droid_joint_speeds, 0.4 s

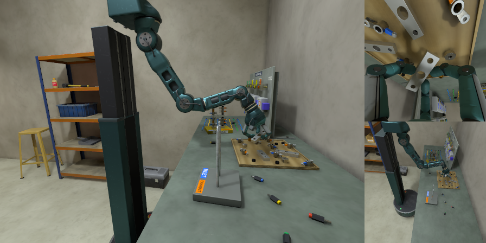R joints -4 24 83 -14 -70 -119, 607 59 76, 21 36 -91, -67 73 14, 29, tips 0 -30 136, 17 10 136, -17 10 135. Torso joints 779. Base. Camera 425 -846 342, -22 95 -20, 98 22 -3

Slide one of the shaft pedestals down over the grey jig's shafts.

[0.17, -0.07, 0.15, 0.07, -0.28, 1.09, 0.90, 0.000, 0.000, 0.000, 0.000, 0.000, 0.000, 0.000, 0.000, 0.000, 0.000, 0.000, 0.000, 0.000]
